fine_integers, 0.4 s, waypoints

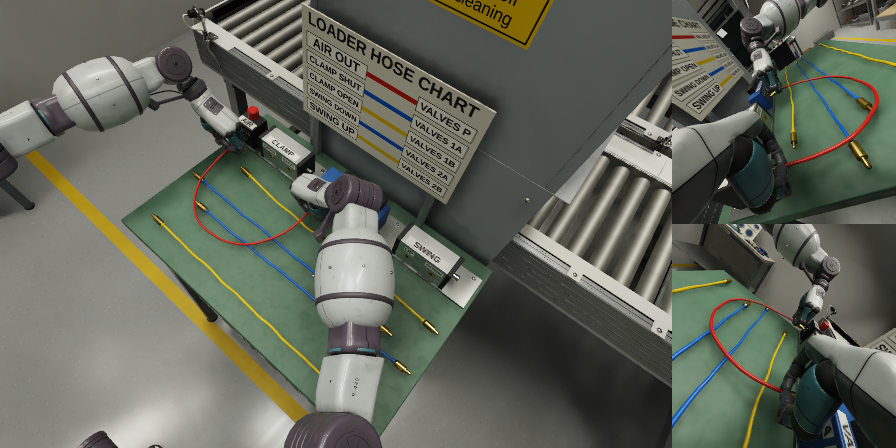R 861 40 894, 13 10 -99, 8 99 11, 0, tips 24 46 134, 28 62 135, 9 56 78. L 863 338 888, 8 -8 -99, -20 97 -10, 0, tips 24 -50 133, 28 -65 135, 8 -56 78. Base. Camera 461 -324 1746, 42 29 -86, 65 -76 6
86074,4048,89429,1331,30043,1537,0,2380,4587,13356,2821,6214,13519,858,5613,7840,86288,33850,88840,-3217,30461,-1413,0,2368,-5008,13313,2779,-6487,13520,839,-5644,7823,0,0,0

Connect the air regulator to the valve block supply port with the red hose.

86377,4046,89326,1329,30043,1539,44,2582,5514,12936,3048,5368,12988,859,5633,7802,86486,33851,88832,-3210,30449,-1405,0,2512,-5845,12871,2923,-5663,13067,840,-5645,7838,2,13,-2
